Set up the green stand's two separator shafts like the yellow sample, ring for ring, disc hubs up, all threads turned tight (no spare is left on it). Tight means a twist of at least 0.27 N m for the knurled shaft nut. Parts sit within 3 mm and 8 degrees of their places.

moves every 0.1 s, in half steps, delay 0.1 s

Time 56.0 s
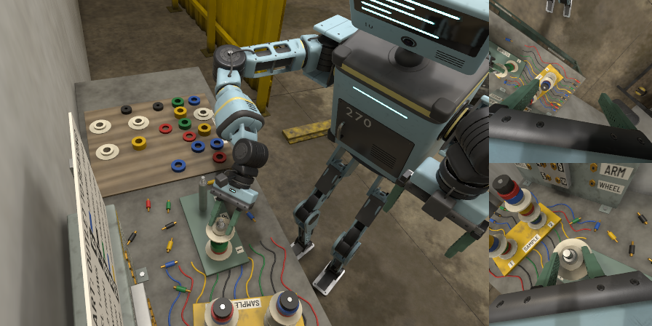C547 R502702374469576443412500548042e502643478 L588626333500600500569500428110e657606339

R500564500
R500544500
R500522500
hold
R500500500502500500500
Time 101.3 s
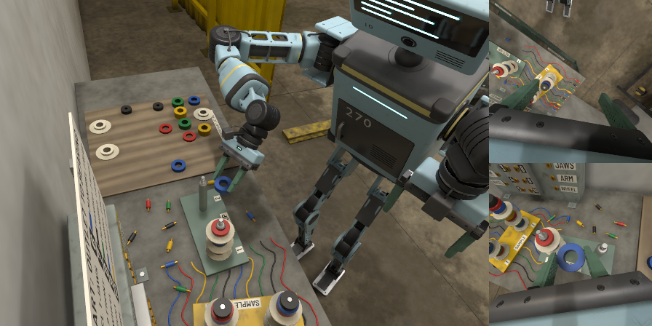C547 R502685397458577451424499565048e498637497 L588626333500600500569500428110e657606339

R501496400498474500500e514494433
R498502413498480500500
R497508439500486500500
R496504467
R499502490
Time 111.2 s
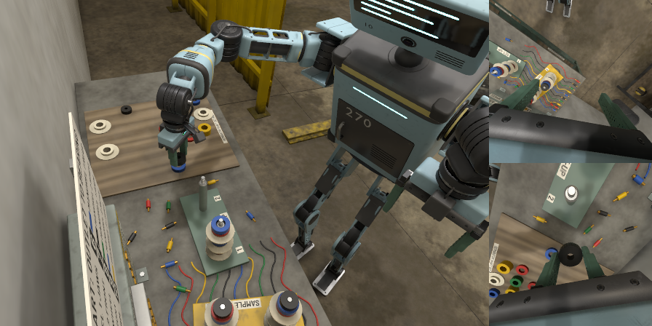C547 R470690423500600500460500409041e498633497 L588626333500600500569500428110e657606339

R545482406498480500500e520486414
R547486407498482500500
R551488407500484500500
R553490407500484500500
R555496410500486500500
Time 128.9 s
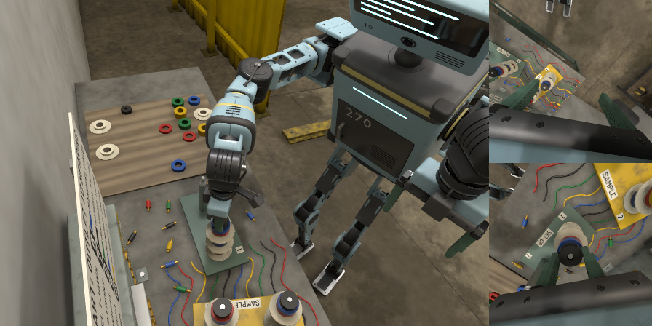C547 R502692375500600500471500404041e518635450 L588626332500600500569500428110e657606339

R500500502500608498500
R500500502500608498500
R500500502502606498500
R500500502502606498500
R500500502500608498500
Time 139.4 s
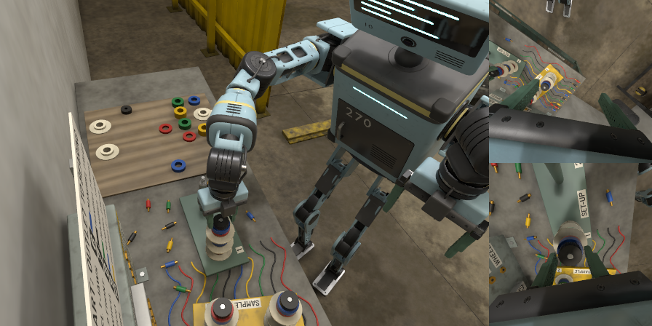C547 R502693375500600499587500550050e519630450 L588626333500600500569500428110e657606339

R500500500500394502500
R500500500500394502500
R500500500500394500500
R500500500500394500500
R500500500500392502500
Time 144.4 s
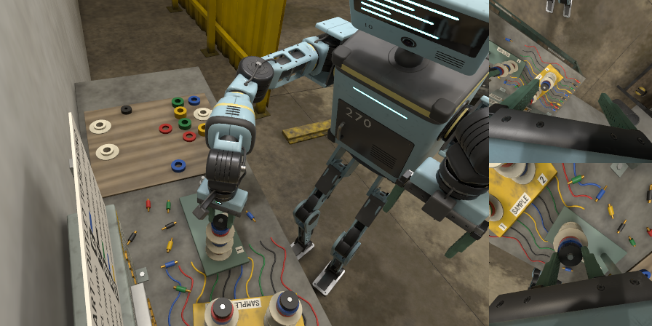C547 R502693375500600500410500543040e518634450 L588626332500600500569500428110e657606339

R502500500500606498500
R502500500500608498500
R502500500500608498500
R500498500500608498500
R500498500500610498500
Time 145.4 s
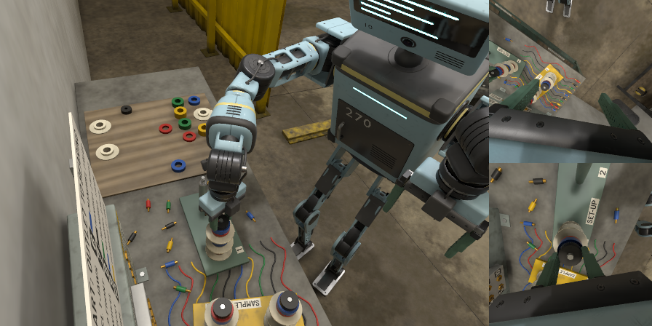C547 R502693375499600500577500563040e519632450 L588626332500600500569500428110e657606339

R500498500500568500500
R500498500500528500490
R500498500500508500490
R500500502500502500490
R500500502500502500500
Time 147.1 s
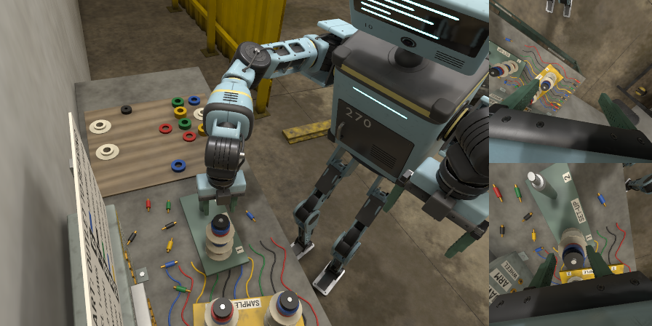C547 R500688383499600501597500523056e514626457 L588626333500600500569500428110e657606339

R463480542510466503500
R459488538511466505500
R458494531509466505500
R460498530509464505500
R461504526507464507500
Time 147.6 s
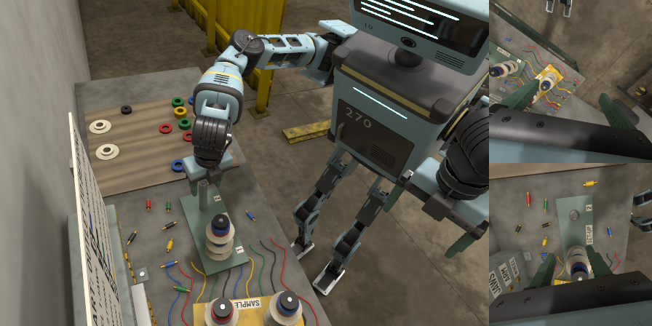C547 R490682394495599509585500553056e510623464 L588626332500600500569500428110e657606339

R461506524507466507500
R461508522507466509500
R464510520507464509500
R466510518507464509500
R466512516505466509500
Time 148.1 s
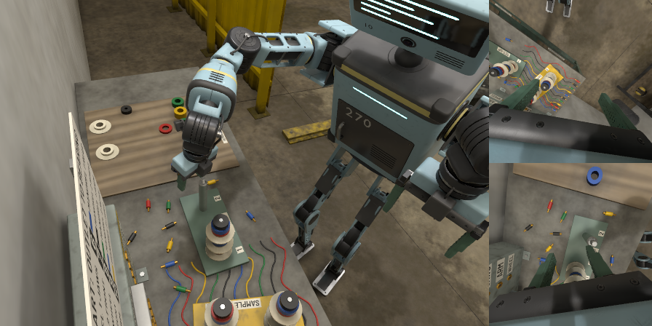C547 R479684401484598512562500578056e508623468 L588626332500600500569500428110e657606339

R466512516505466509500
R466514516505466511500
R466514514503464510500
R466514514503464510500
R468516515503466510500
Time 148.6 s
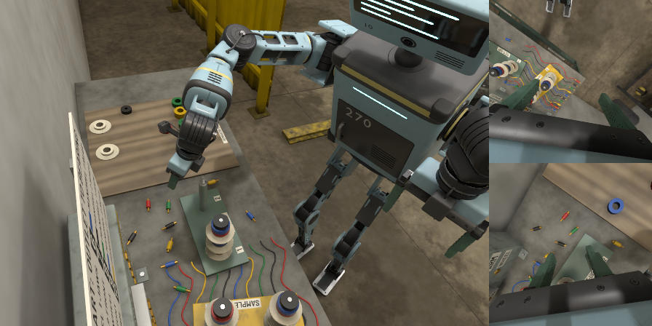C547 R470688405472595509533500595056e505624473 L588626332500600500569500428110e657606339

R468516513501466510500e489500527
R468516513501466510500e490498531
R468516513499466510500
R470520513499464510500
R468520513499464510500
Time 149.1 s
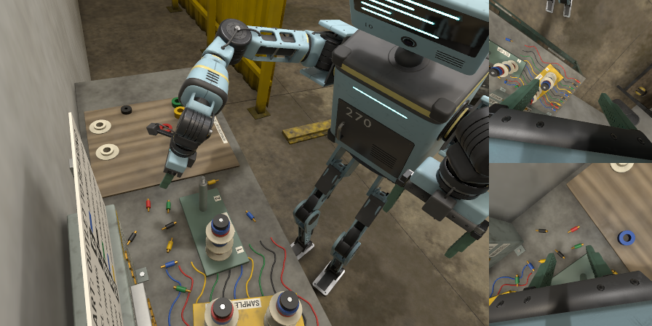C547 R461692409461592499500500600056e502625482 L588626332500600500569500428110e657606339

R468518513499466510500
R468520513499466510500
R468520513497464510500
R468522513495464509500
R468522513495466509500
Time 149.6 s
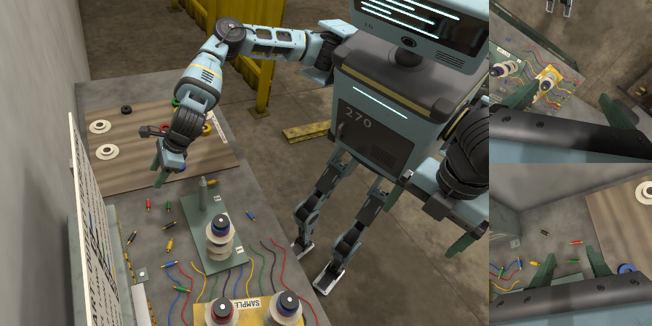C547 R452698413456588484466500594056e499628492 L588626332500600500569500428110e657606339

R468524513495466509500
R466524512495466509500
R466526514493464509500
R464528514493464507500e497522528
R462530514493466507500
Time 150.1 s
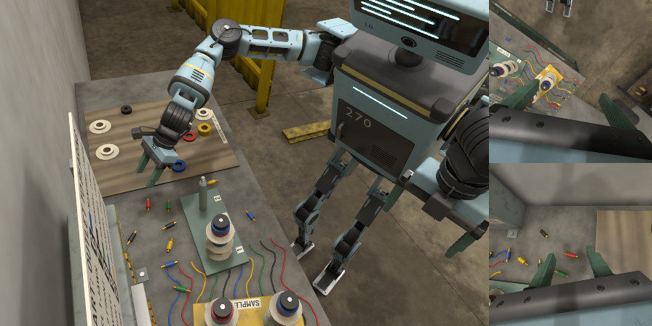C547 R444705416457583464436500577056e498635502 L588626332500600500569500428110e657606339

R462532514493466507500
R462534516491468507500
R464534516493472505500
R468528515496478504500e504554500
R479520510496484504500
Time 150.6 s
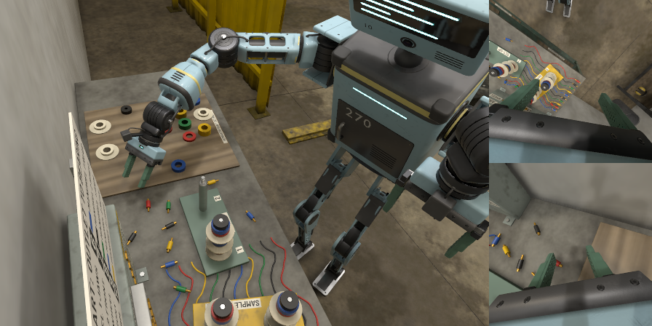C547 R433714420466578447416501555056e497645506 L588626333500600500569500428110e657606339

R491512505
hold
hold
hold
hold
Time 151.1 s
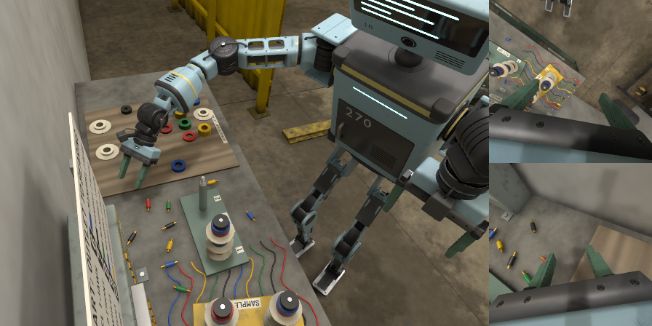C547 R430716422469576443413500549056e498651506 L588626332500600500569500428110e657606339

hold
B500498500
B499494500
B498488500
B497482500
B497478500
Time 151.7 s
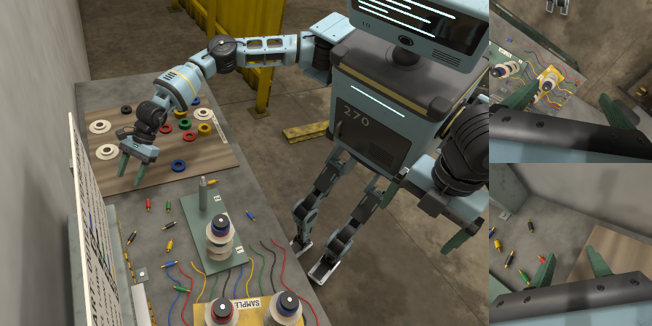C547 R429716424469576444413500549056e496651508 L586626335500600500569500428110e655606341

B496474500
B496470500
R500500502 B495468500
B495466500
B495465500
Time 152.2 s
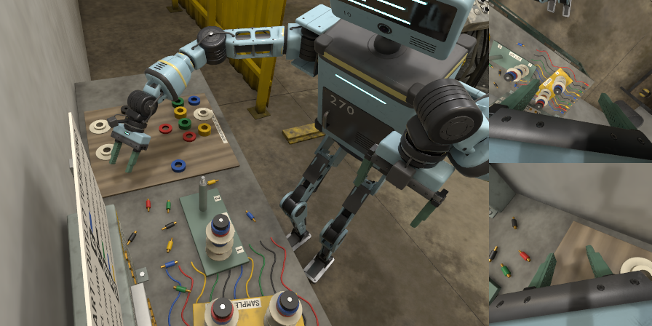C547 R419716438469576444413500549056e488651520 L577626348500600500569500428110e647606354

B495464500
B495465500
B495466500
B495468500
B496472500
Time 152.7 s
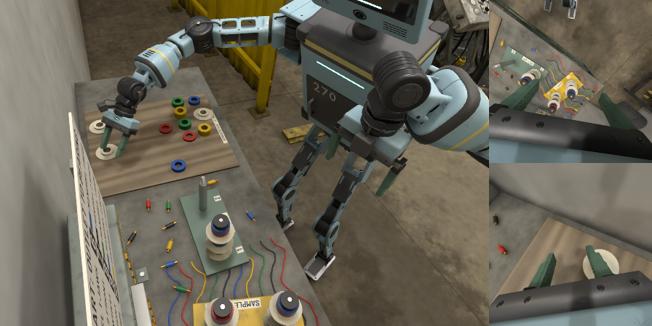C547 R408716454469576443413500549056e476651536 L565626365500600500569500428110e635606370

B496476500
B497480500
B498484500
B498489500
B499495500
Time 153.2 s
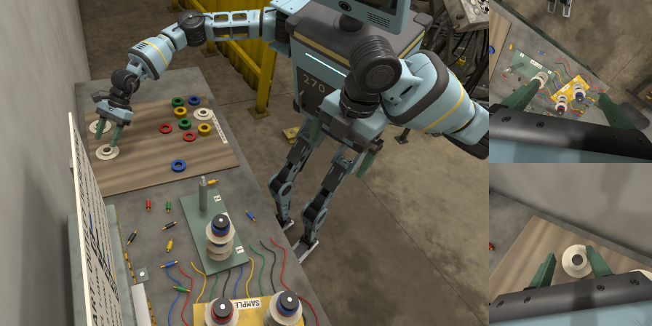C547 R401716463469576443413501549056e469651547 L558626374500600500569500428110e627606380

hold
hold
hold
hold
R498504502
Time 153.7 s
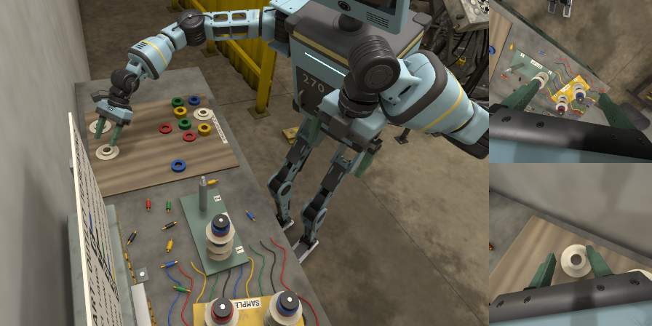C547 R401716464469576444413500549056e468651548 L558626374500600500569500428110e627606381

R496520502
R494536501
R494544503
R496544504
R498532502
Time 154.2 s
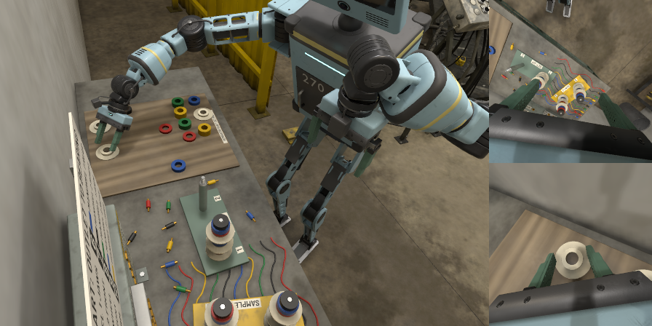C547 R399724465469577444413500548056e469655546 L558626375500600500569500428110e627606381

R500518500
R500508500
hold
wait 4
R500500498
hold
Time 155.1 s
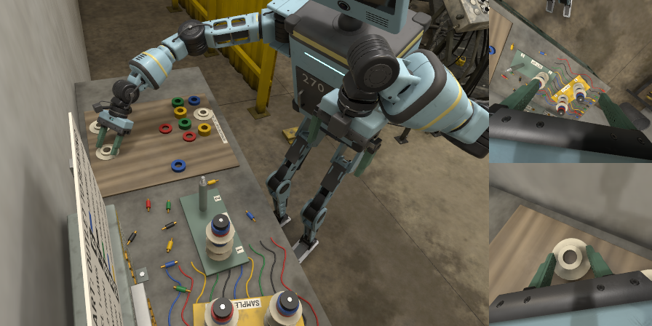C547 R399728464469576443413500549056e469658544 L558626375500600500569500428110e627606381

hold
hold
R500500500500500500460
R500500500500500500460
R500502500500500500460
R500500500500500500490
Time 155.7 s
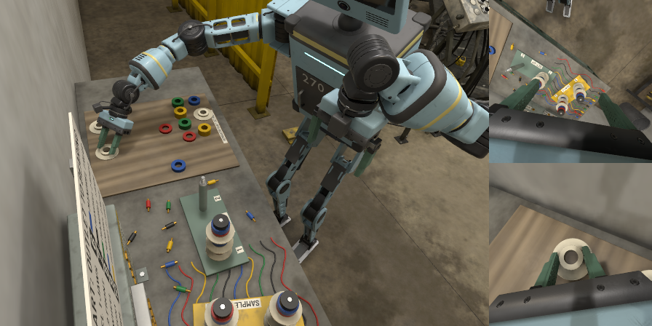C547 R399728464469576444413500549043e469658544 L558626375500600500569500428110e627606381

R502500500500500500490
R500500500500500500490
R506496497
R519486488
R537470478
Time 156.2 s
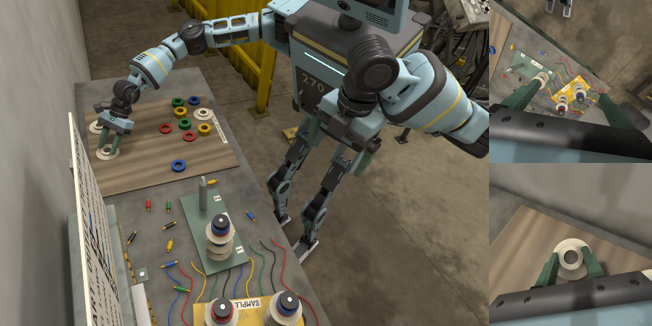C547 R401727464469577444413500549042e469658544 L558626375500600500569500428110e627606381

R558454464
R573448456502498500500
R578446452
R578446450
R578448450
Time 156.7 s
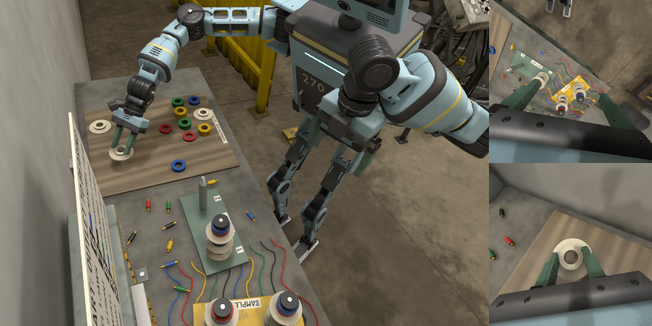C547 R418714453469577444412499548042e467645547 L558626375500600500569500428110e627606381

R578448450e500464484
R578448448e501466476
R580448451e502468478
R582450451
R580450451
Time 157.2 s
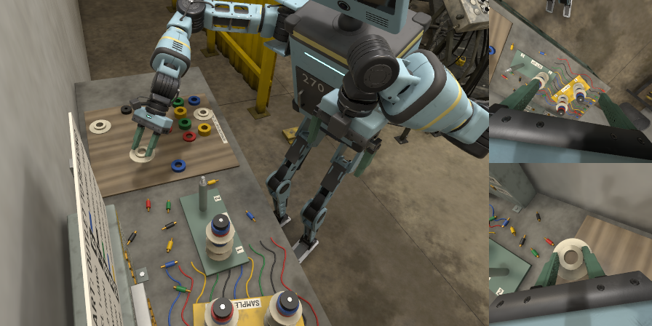C547 R440700439469577444412500548042e467636543 L558626375500600500569500428110e627606381

R582452451
R584456451e509472455
R584458451e512470449
R584464449e514478445
R586470447e519480436
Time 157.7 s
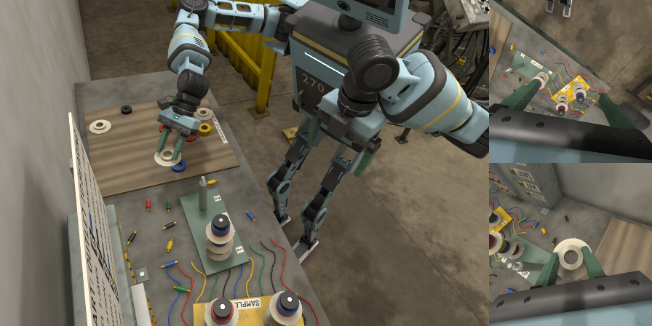C547 R463687425469577444412500548042e470629532 L558626375500600500569500428110e627606381

R587478445e524482432
R589492446e526492430
R576500450e525500438
R552506466e519504456
R528506481e511502477
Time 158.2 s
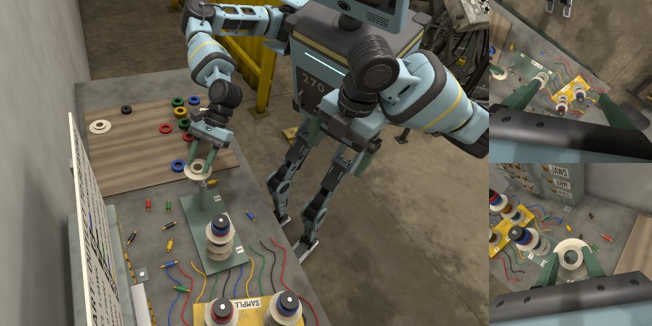C547 R485684411469577444412499548042e476626514 L558626374500600500569500428110e627606381

R511506493500498498500
R502500498
hold
hold
R500518498
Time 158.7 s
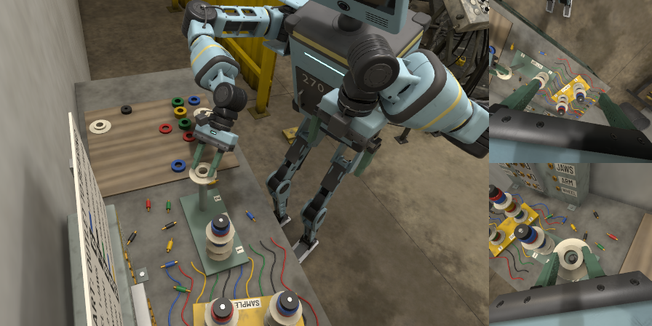C547 R487685409470577444412500548042e477626510 L558626375500600500569500428110e627606381

R500536496498502502500
R500544496
R500544498
R500556500
R500570500e503536490
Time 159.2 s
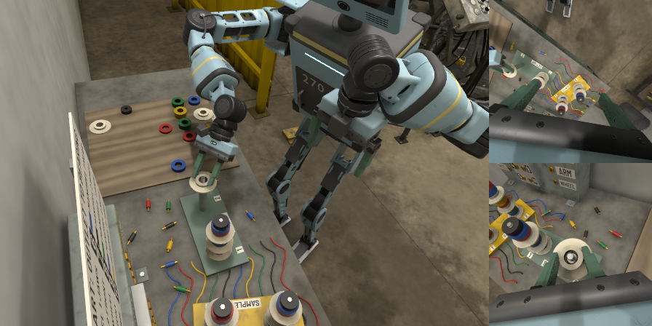C547 R487695409469576443412500548042e477632509 L558626375500600500569500428110e627606381

R500580500e506540487
R500586500
R500590500
R500582500
R502566500e509538491
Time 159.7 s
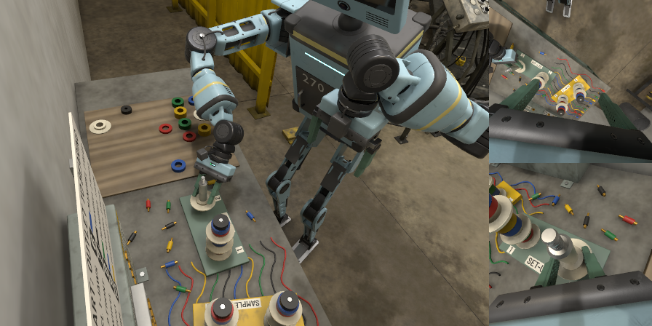C547 R487718409469576443412500548042e479645506 L558626375500600500569500428110e627606381

R502546500
R500524500
hold
hold
hold
R500502500502500498520
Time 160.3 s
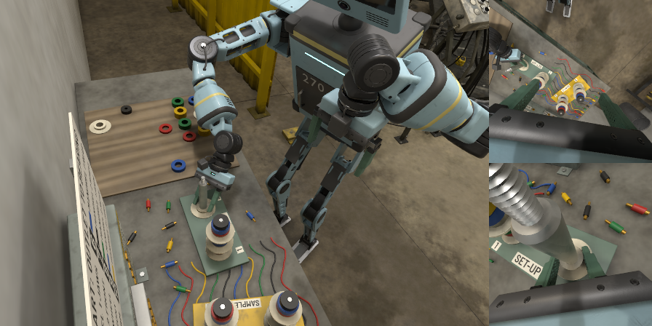C547 R487726409469576443412500548042e480651504 L558626375500600500569500428110e627606381

hold
hold
hold
R495500509
R493496525
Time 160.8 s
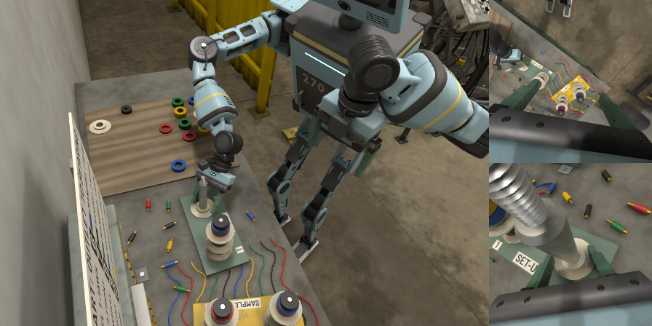C547 R488726409469577444412500548062e480651504 L558626375500600500569500428110e627606381

R489488547
R482480568
R472480583e463478576
R462484588e466476585
R452486585e472478587
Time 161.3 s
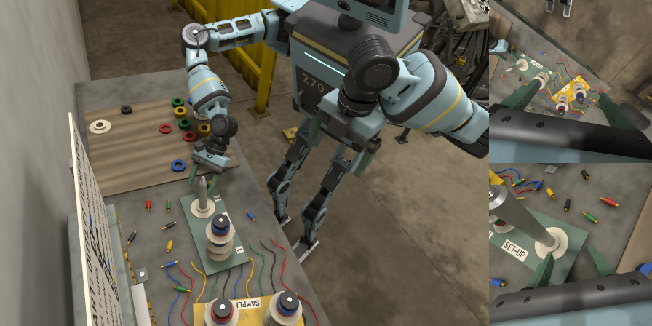C547 R483722426469577444412500548062e473648518 L558626375500600500569500428110e627606381

R445486580e478478588
R441486578e482478589
R440482572e489478583
R447484558e494480568
R461486540502500500500
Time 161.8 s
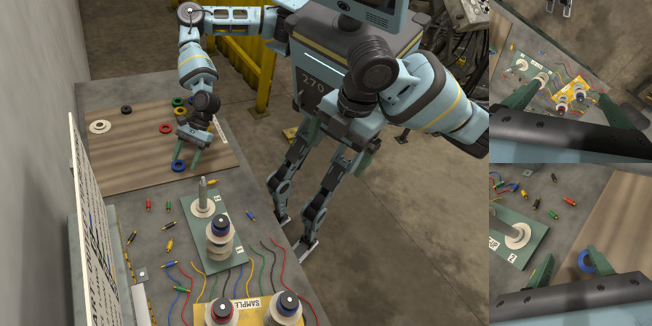C547 R468718447469577444412500548062e467642542 L558626375500600500569500428110e627606381

R479496524
hold
R498500502
hold
hold
R498518500498500500500
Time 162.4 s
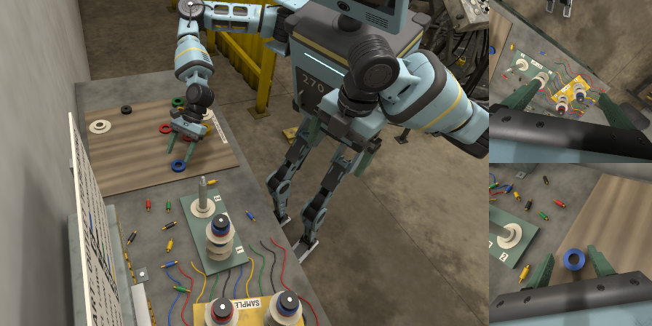C547 R464717452469577444412500548062e467639549 L558626375500600500569500428110e627606381

R496538500
R498546500
R498540498
R500532500
R500520500e501508494
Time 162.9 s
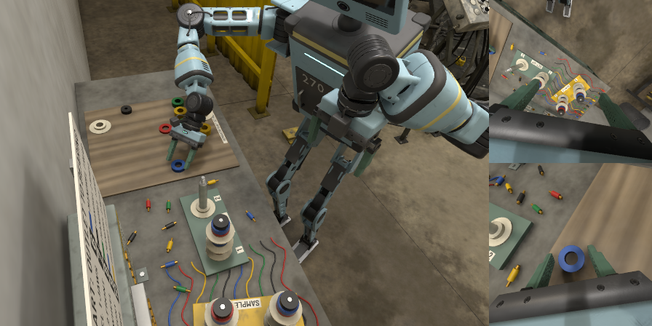C547 R463726451469577444412500548062e467645548 L558626375500600500569500428110e627606381

Re501502494
R500502500
hold
hold
R500500500500502500460
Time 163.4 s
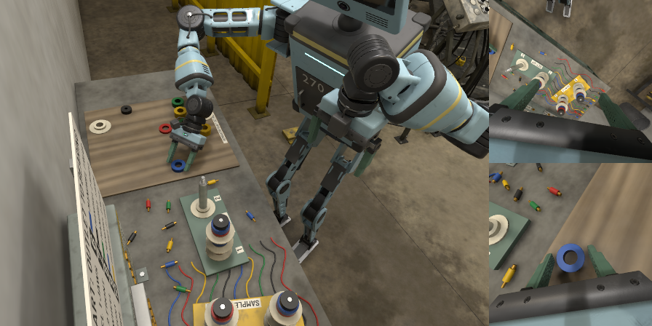C547 R463728452470577444412500548062e467647547 L558626375500600500569500428110e627606381

R500500500500502500460
R502500500500500500460
R500500500500500500490
R500500500500500500490
R500500500500500500490
R500498498
R503484490500500502500
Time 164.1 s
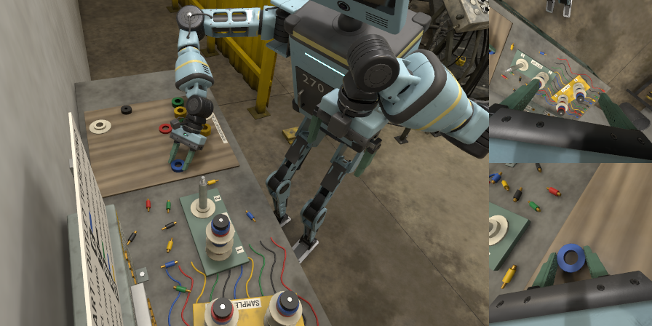C547 R463728452469577444413500549048e467647547 L558626375500600500569500428110e627606381

R508464479
R516438464e499460474
R524416452e500446466
R526406447e505444460
R528408445e507446458
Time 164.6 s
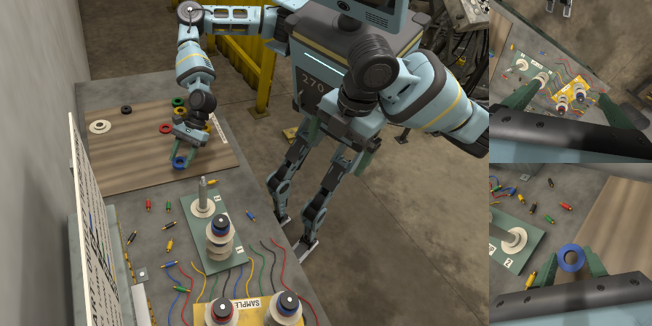C547 R466715444468576444413500549048e467640542 L558626375500600500569500428110e627606381

R531408443e509448457
R533416441e514454449
R538418434e519456442
R545430427e524462434
R551458421e529476423
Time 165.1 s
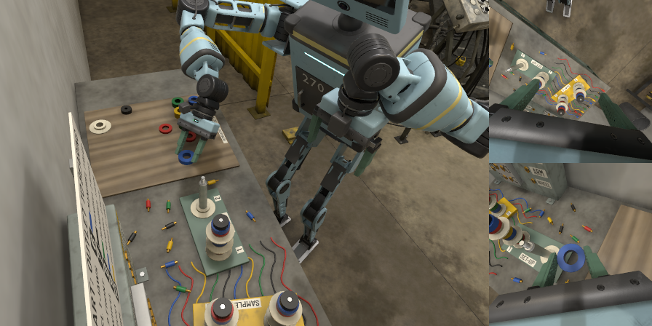C547 R475691428468576444413499549048e471626528 L558626375500600500569500428110e627606381

R552474417498500500500e533486419
R544496434
R531506459
R514506481
hold
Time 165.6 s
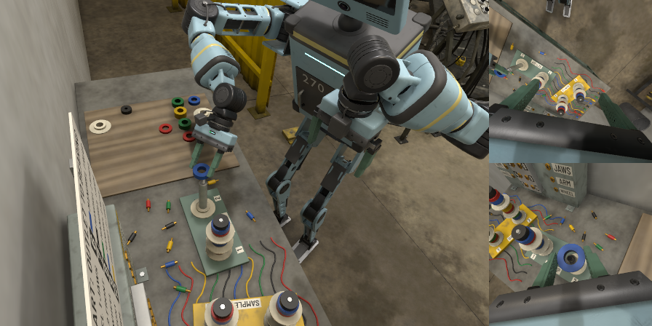C547 R487685409468576444413500549048e478623510 L558626374500600500569500428110e627606381

hold
hold
R500516500
R500532500502498498500
R500542500
